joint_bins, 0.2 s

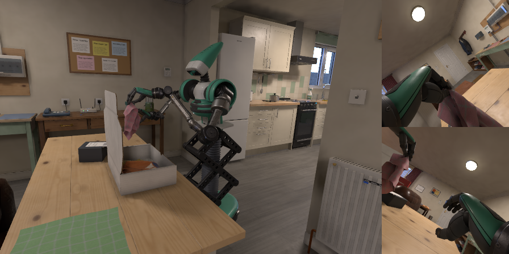R joints 4 80 -32 127 -78 -40 141, 502 -219 931, 82 31 -48, 46 13 88, 56, tips 15 11 124, 21 82 126, 4 82 125, -12 83 122, -28 83 109. L joints 41 24 -21 123 19 -61 20, 591 86 1083, 65 -25 -71, -67 25 -70, 0, tips 14 -42 124, 22 -50 126, 3 -48 126, -13 -47 122, -27 -49 110. Torso joints 220. Base. Camera 837 1292 1205, -46 -87 -21, -89 46 3

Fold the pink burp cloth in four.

130 123 129 130 138 133 130 131 128 129 128 128 127 128 128 127 128 128 127 128 128 128 128 130 128 128 128 129 126 128 0 128 128 128 128 128 128 128 128 128 128 128 128 128 128 128 128 128 128 128
